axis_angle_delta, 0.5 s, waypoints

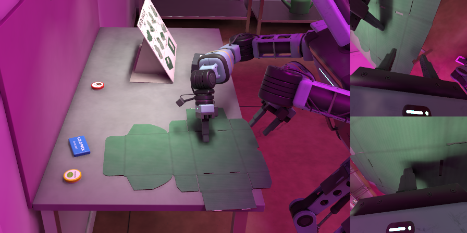R 523 -83 16, -1 50 -87, 4 -86 -50, 0. L 339 -74 63, 60 4 -80, -80 -6 -60, 60. Base. Camera 742 1122 888, -8 -84 -54, -100 8 2

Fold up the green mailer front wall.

right position: -0.3 0.3 -1.0; rotation: 0.26 0.89 0.36 1.1; gripper: 0.0
left position: 1.6 1.0 -3.8; rotation: 0.01 -0.01 -1.00 3.3
base: 0.0 0.0 0.0
